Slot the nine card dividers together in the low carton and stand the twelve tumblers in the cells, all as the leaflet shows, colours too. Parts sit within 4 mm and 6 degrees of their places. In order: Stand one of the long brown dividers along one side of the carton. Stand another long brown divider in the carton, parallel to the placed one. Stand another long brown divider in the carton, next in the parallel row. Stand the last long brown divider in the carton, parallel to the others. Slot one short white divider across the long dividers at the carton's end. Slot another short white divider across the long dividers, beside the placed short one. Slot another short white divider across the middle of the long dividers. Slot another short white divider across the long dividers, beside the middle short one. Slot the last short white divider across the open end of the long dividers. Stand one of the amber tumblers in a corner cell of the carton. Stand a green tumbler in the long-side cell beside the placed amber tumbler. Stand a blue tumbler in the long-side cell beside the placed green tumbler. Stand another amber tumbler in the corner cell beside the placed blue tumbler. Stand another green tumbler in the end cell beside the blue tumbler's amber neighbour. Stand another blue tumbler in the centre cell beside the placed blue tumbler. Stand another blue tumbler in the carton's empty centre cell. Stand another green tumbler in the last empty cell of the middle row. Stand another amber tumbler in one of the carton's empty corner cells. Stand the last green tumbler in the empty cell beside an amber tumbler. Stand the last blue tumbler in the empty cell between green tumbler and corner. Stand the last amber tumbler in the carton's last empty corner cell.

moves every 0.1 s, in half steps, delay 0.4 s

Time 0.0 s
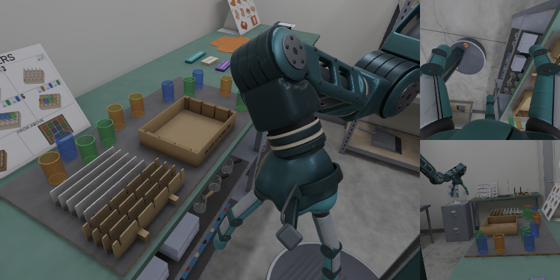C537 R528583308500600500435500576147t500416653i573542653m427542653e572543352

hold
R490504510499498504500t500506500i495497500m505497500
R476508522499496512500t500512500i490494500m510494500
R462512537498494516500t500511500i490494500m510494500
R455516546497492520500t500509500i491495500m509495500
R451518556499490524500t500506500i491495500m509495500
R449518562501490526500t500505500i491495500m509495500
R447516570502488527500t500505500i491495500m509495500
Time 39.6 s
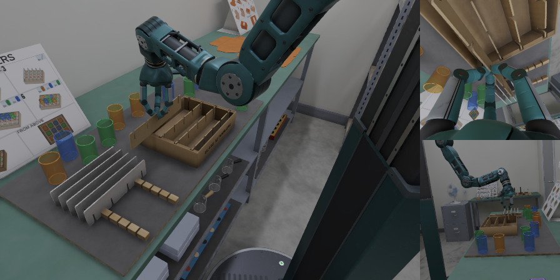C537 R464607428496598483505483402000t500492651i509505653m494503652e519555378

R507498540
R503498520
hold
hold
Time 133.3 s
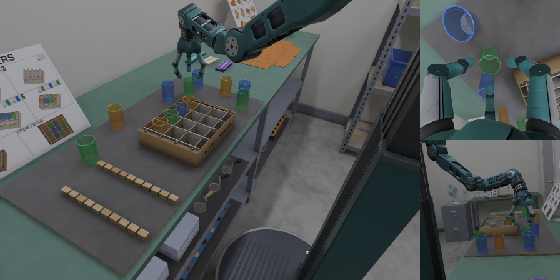C537 R483611511500600500508500400067t500458653i536521652m464521652e526558442

R500516500t500503500i498499500m502499500
R500532500i497498500m503498500
R500534500501500498500t500506499i492495499m508495499
R500528500t500504500i497498500m503498500
R498518499t500505500i496498500m504498500
R500510500t500504501i497498501m503498501
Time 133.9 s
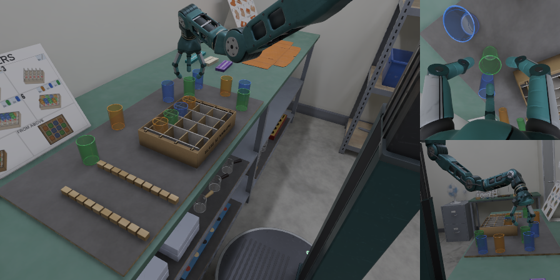C537 R483612511500600500508500400066t500459653i536521652m464521652e526558442

R500504500t500505500
Rt500505500i496498500m504498500
Rt500506500i495497500m505497500
Rt500501500i495497500m505497500
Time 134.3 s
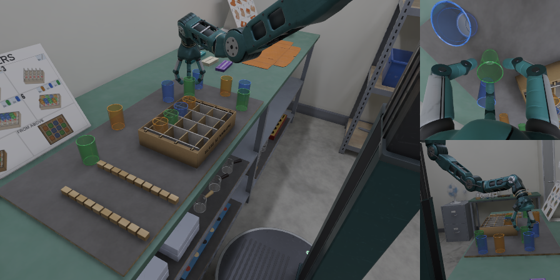C537 R483619511501600500508500400055t500464652i531518652m469518652e526558442

R500496500t500502499i498499499m501499499
R501480498t500506497i493496497m506496497
R502460494t500511496i488493495m511494495
R506438479t500512496i485491494m514492494
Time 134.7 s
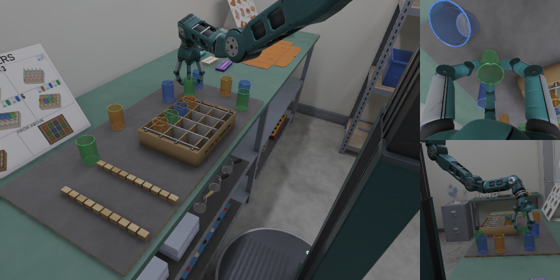C537 R483619511501600500508500400046t500470653i528516653m473516653e526558442

R511424458
R519426434
R526442415498498499500
R529460402
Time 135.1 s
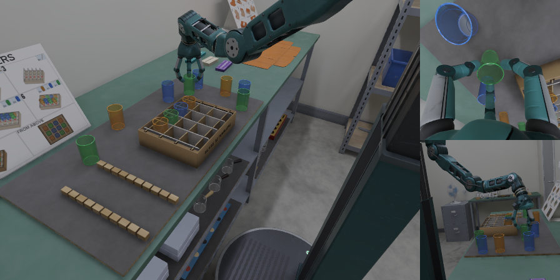C537 R484615511500600501508501400043t500471652i527515653m474515652e526559441

R531476396498498499500
R531488391498496499500
R531496391
R530500400
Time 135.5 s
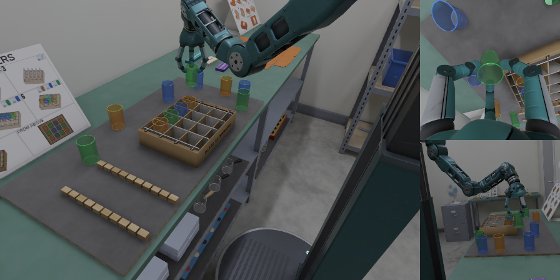C537 R487600498500600501509501400042t500471652i526515652m474515652e529567434

R526502412
R520502433
R514502455
R506500479
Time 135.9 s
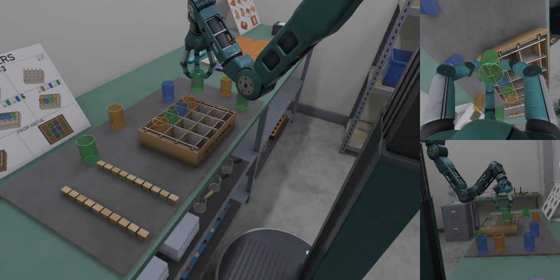C537 R494596475500600502511502401042t500471652i526515652m474515652e535577420

R502500494
R500500500
hold
hold
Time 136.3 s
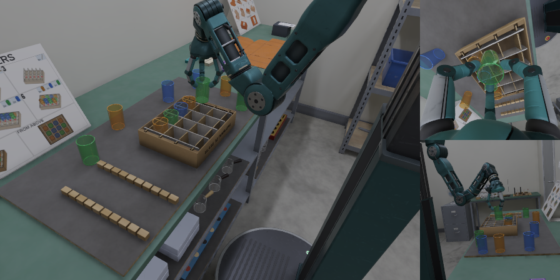C537 R498597460500600501511501401042t500471652i526515652m474515652e540582411

R500516500498498499500
R500534503497498498500
R500544503
R502546501
R501550498
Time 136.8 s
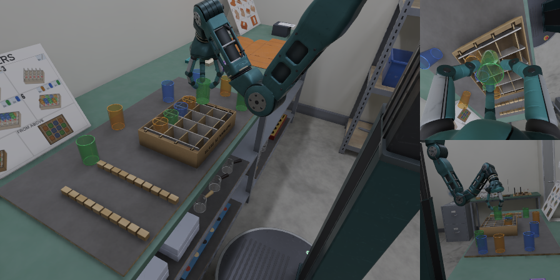C537 R498597460500600501511501401042t500471652i526515652m474515652e540582411

R501554498
R500548500
R500540500
R500530500
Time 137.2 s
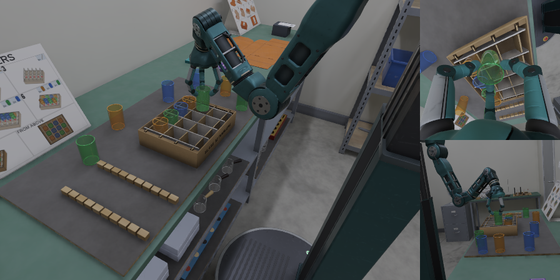C537 R498605460502600499512499401042t500471652i526515652m474515652e543583409

R501522498
R500510500
R500502500
hold
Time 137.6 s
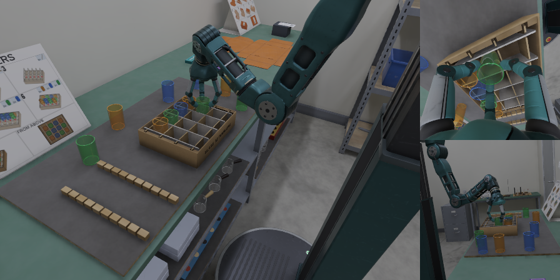C537 R499616460502600499512499401042t500471652i526515652m474515652e547585406

hold
hold
Rt500506498i493495497m507496498
R500500500t500499500i499500500m501500500
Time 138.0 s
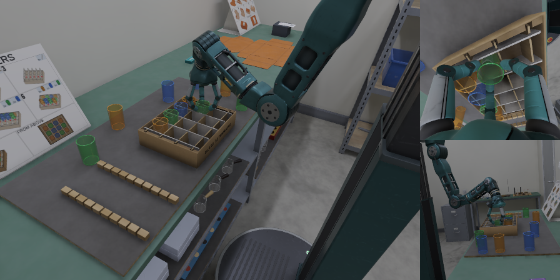C537 R499618460502600499512499401042t500471652i526515652m474515652e548585405

R499498502i501500500m499500500
R499494502t500498500i501501500m499501500
R500482500t500498500i502501500m498501500
R500466500t500501500i499500500m500500499
R504448505t500495500i504502500m496503500
R512438514501502498500t500490500i508505500m492505500
R531446536500506500500
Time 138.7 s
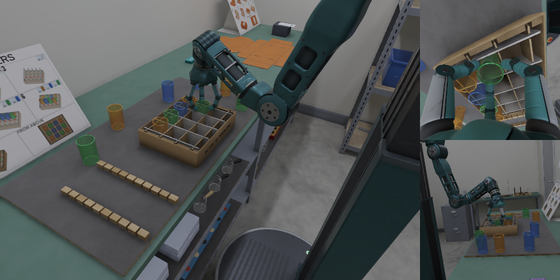C537 R499618460502600499512499401046t500469652i528516653m473516652e548585405

R551464558500510500500
R564480575500510500500
R567490580500510500500t500499500
R569496581500514500500
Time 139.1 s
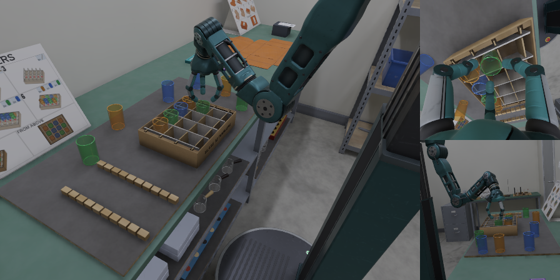C537 R499610461501600500512499401051t500466652i530517653m471517652e545584408

R570500580500516500500
R569500579502514501500
R569500579503514500500
R567504580503512500500
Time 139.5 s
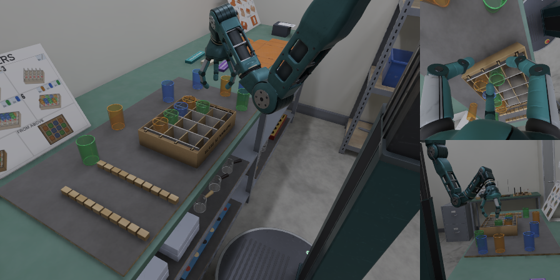C537 R512602476501600499504499400067t500458652i537521653m464521652e546582416

R566510579503512500500
R559522569502510501500
R548532553502508501500
R527534530
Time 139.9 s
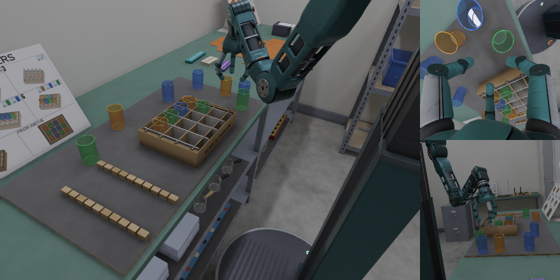C537 R527602493500600499493499400067t500458652i537521653m464521652e550579425

R509530512501502498500
R502518501
hold
hold
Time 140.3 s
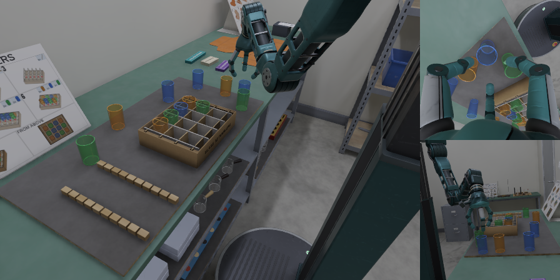C537 R540607508500600499486499401067t500458652i537521653m464521652e554576433

R500500500
hold
hold
R498518499t500501500i499499499
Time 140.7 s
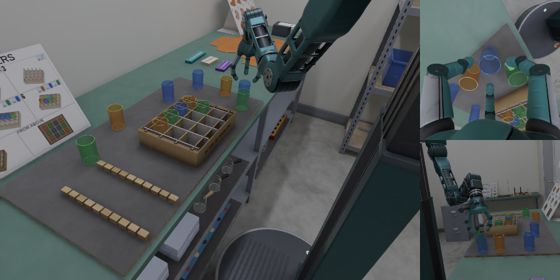C537 R541611510500600500485500401067t500458652i537521653m464521652e555576433

R498534499t500504499i494496498m505497499
R500536500t500502500i498499500m501499500
R500528500t500502500i498499500m502499500
R500518500t500505499i494497499m506497499
R500510500t500504500i496498500m503498500
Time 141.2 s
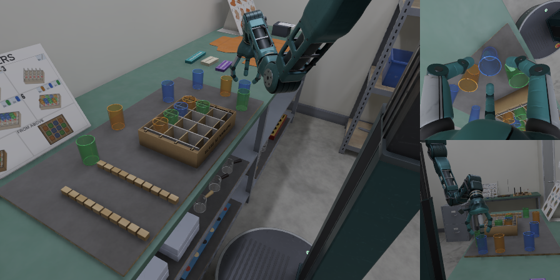C537 R541614510500600500485500401066t500458652i536521652m464521652e555577432

R500504500t500504501i497498501m503498501
Rt500503501i498499501m502499501
R500500500t500504501i497498501m503498501
Rt500505500i496497500m504498500
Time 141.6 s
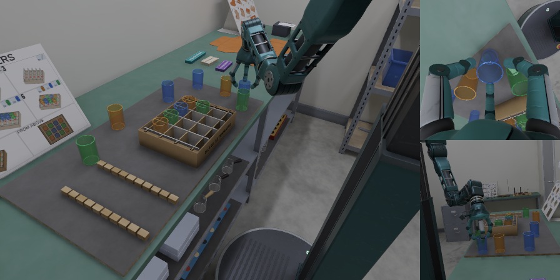C537 R541619510500600500485500401056t500463652i531518652m469518651e555578431

Rt500505500i496497500m504498500
R500496500t500503500i498499500m504497500
R500482500t500502499i498499499m501499499
R500460500t500506498i492496497m506496498
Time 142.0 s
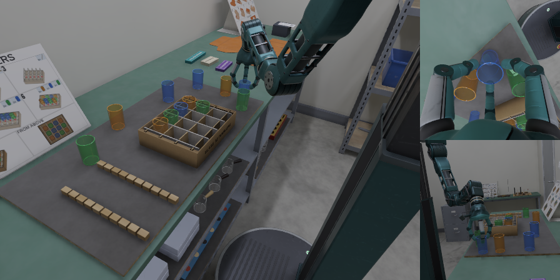C537 R541619510500600500485500401048t500467653i528516653m472516652e555578431

R498434499t500510496i487492495m511494495
R495416494t500513496i485491494m514492495
R479416474500496500500t500512496
R462430451500492500500
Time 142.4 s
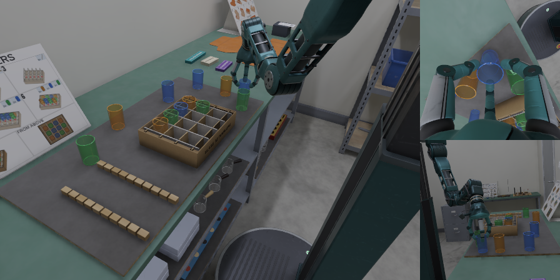C537 R541617510500600500485500401045t500469653i527516653m473515653e555577431

R446452432500486500500
R437470421498484499500
R433486415498484499500
R432494414498482499500
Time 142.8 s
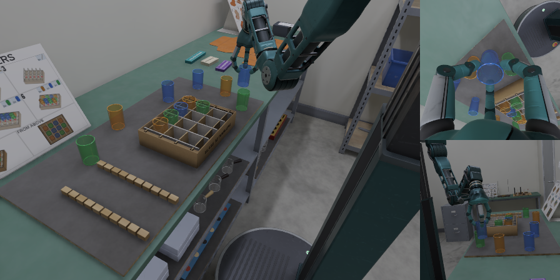C537 R538600506500600501487501401043t500470652i526515652m474515652e553576434

R432498414497480500500
R435500414497480500500
R433500413497482500500
R432500414500482500500
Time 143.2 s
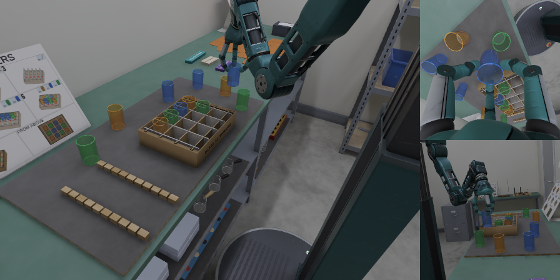C537 R525594489500600501498501400043t500470652i526515652m474515652e549578427

R432502414500484500500
R433504415497486500500
R439504422497486500500
R446506432499486502500
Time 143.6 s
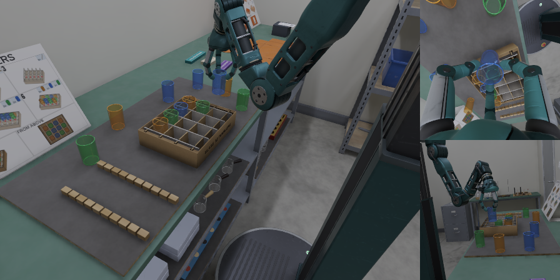C537 R510594471501600501512501401043t500470652i526515652m474515652e545581417

R460510450499488502500
R474512468498492499500
R488506486
R497502498499498502500
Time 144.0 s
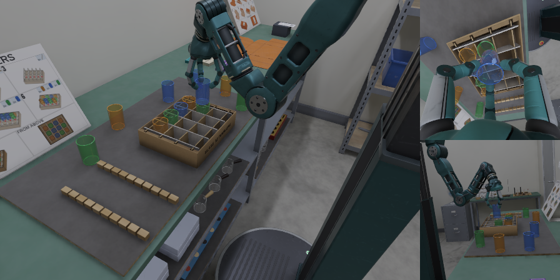C537 R497595453501600501523501403043t500470652i526515652m474515652e541582409

R500500500
hold
hold
R500516503499500502500
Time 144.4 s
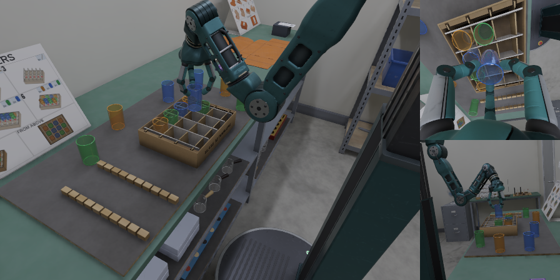C537 R492597447501600500528500404043t500470652i526515652m474515652e539583406

R502532504
R503542502499500502500
R502546501
R500552500
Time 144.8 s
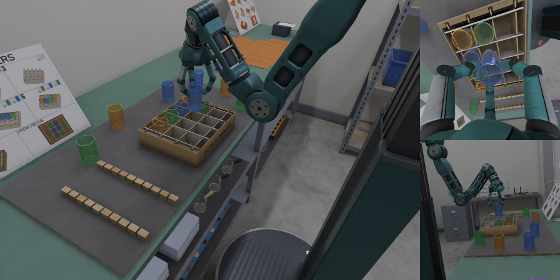C537 R492597447500600500529500404043t500470652i526515652m474515652e540583406

R500552500
R501548498
R500540500
R500530500
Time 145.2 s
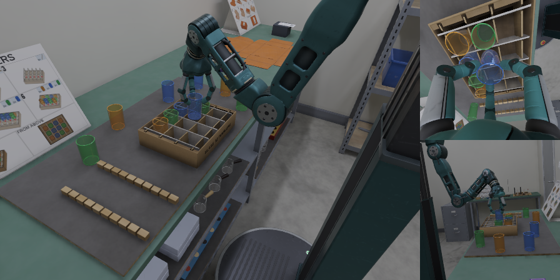C537 R492606448499600499529499404043t500470652i526515652m474515652e544584404

R500520500
R501512498
hold
hold
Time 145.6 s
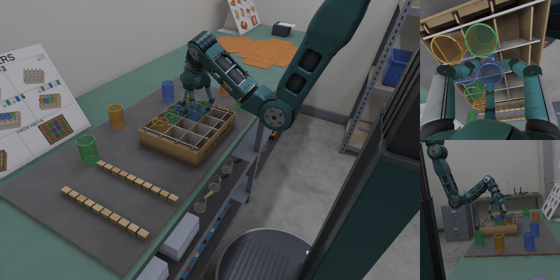C537 R492616448499600499529499404043t500470652i526515652m474515652e549586401

hold
hold
R500498500t500506498i493496497m507496497
Rt500500499i499500500m501500500
R499496502t500499500i501500500m499500500
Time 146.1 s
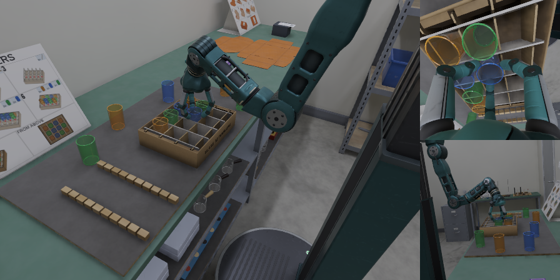C537 R492618447499600499529500404043t500470652i526515652m474515652e550586400

R499492502t500499500i501501500m499501500
R500480500t500498500i502501500m498501500
R500466500t500500499i500500499m500500499
R496456509t500495500i504503500m495503500
R488454523t500490500i508505500m491505500
R471464548
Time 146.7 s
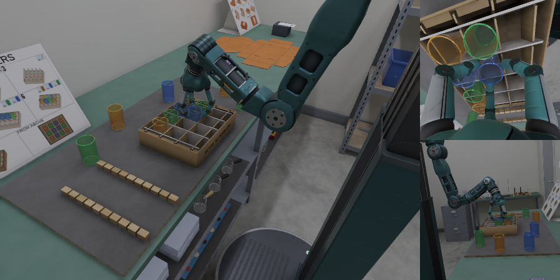C537 R492617448499600499529500404047t500468652i528516653m473516652e550586401

R457480575503500500500
R449492589504500501500
R448498593504500501500
R447498595506500502500
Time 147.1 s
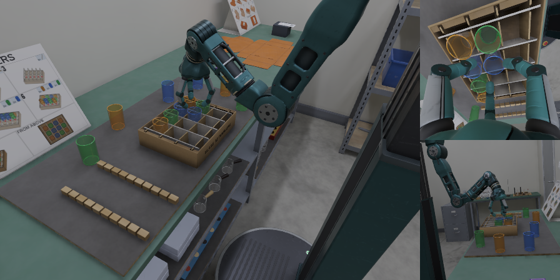C537 R491609450499600500529500404055t500463652i531518652m469518652e545585404

R447498595506500502500
R445500594506500502500
R445502594506500502500
R450508587506500502500
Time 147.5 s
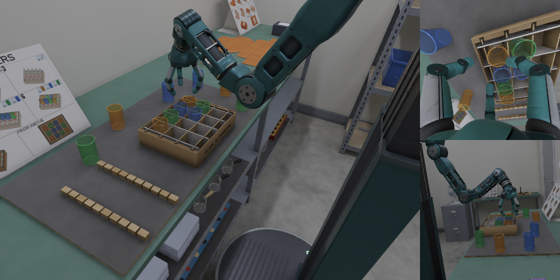C537 R479606470499600501529502404067t500458652i536521652m464521652e534578415

R458516576506500502500
R471522548
R485524524
R495518506
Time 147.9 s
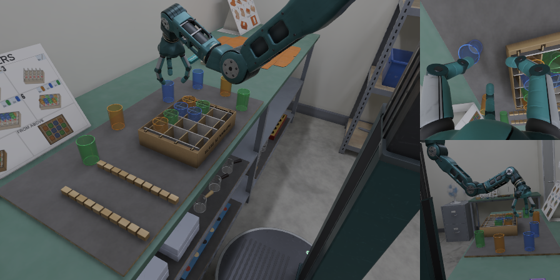C537 R468606490499600505529505404067t500458652i536521652m464521652e523567427

hold
hold
hold
hold
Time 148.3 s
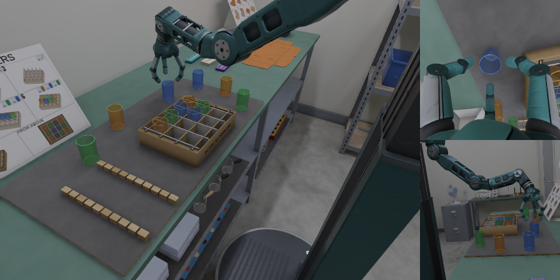C537 R462611499499600506529506404067t500458652i536521652m464521652e517557435

R500516500
R500532500t500504499i495497499m505497499
R501536498t500502500i498499500m502499500
R500528500i498499500m502499500
R500520500t500505500i494497499m506497499
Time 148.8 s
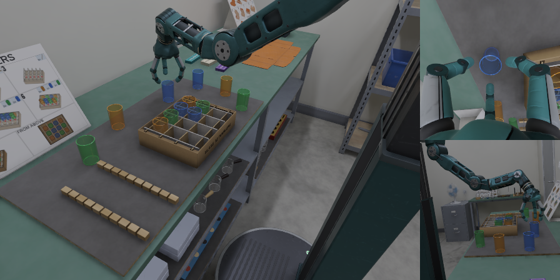C537 R462611499498600507529507404067t500458652i536521652m464521652e518558435

R500510500502500501500t500504500i496498500m504498500
Rt500504500i496498500
R500502500t500504501i497498501m503498501
Ri497498501
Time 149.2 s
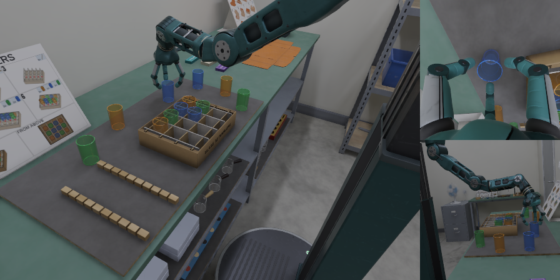C537 R462618499498600507529507404062t500460652i534520652m466520652e518558435

R500500500t500504500i496498500m504498500
Rt500506500i495497500m504498500
R500496500i499500500m504498500
R501482498t500502499i497498499m502499499
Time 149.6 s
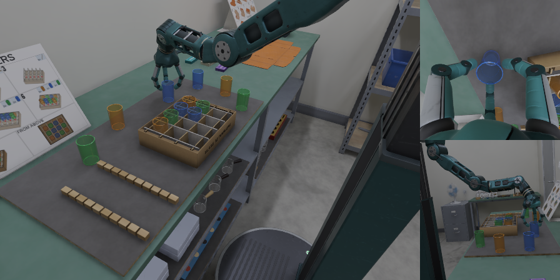C537 R462619499498600507529508405053t500464652i530517652m470518652e518558434

R501464496t500505497i491495496m507496497
R504444485t500509496i485491494m512493495
R510430470t500511496i484491493m514492494
R520430447i485492494m513493495
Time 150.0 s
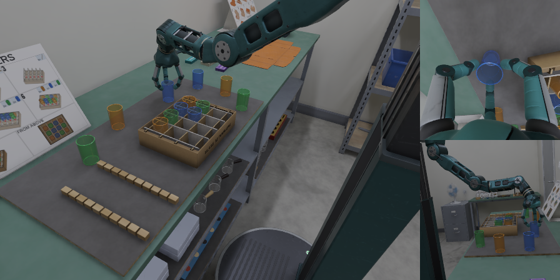C537 R462619500498600507529508405046t500468653i527516653m473516653e518558434

R525440429m513493495
R529456414
R532470407
R535482404
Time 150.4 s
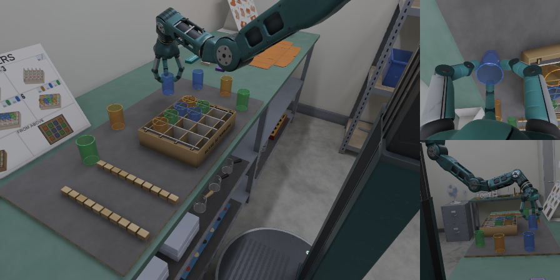C537 R463608496498600508529508405044t500469652i526515652m474515652e519561432

R535490404
R533498402
R534500401
R534502401
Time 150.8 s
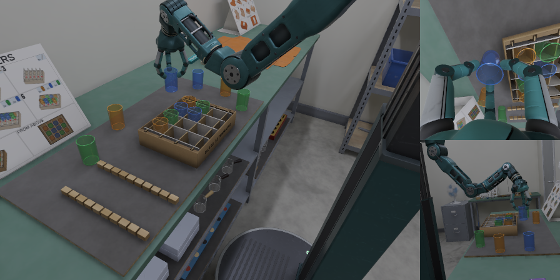C537 R469598479497600508529509405043t500469652i526515652m474515652e524570422

R533502402
R530502413
R526500425
R519500444
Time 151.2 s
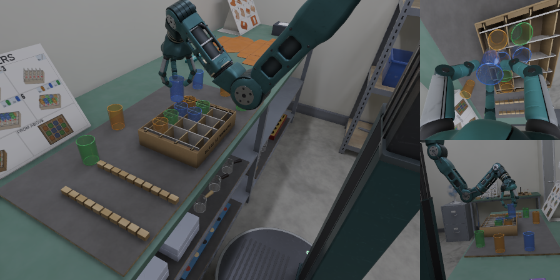C537 R477597458497600508529508405043t500469652i526515652m474515652e531578410

R512500464
R506502482
hold
R500500500498500499500
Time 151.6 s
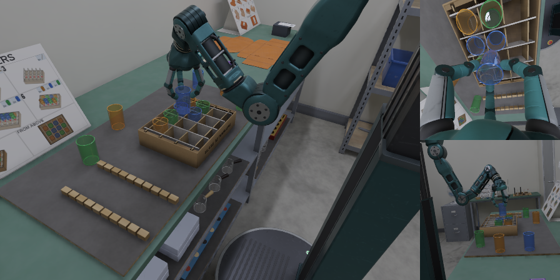C537 R483597439497600508529508405043t500469652i526515652m474515652e538583401

hold
hold
R499516502497500500500
R500534503494500501500
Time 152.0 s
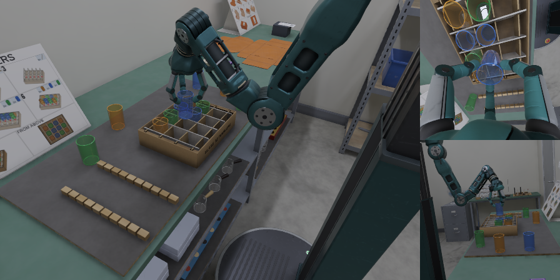C537 R485597434498600508529508405043t500469652i526515652m474515652e540584399

R502544501
R502546501
R500550500
R501554498t500510497m514494495
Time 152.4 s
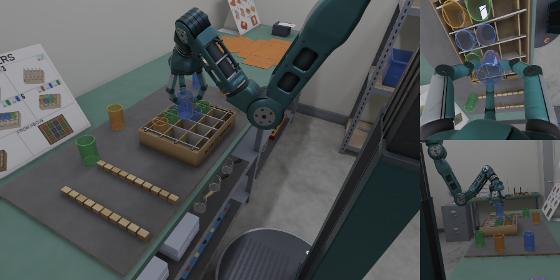C537 R485598435498600506529507404043t500469652i526515652m474515652e540584399

R501548498m514494495
R500540500m514494495
R500530500m514494495
R500522500m514494495
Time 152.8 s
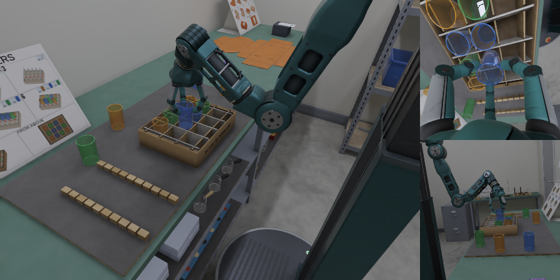C537 R485608435498600504529505404043t500469652i526515652m474515652e545585398

R500512500m514494495
Rm514494495
Ri485492494m514494495
Ri485492494m514494495
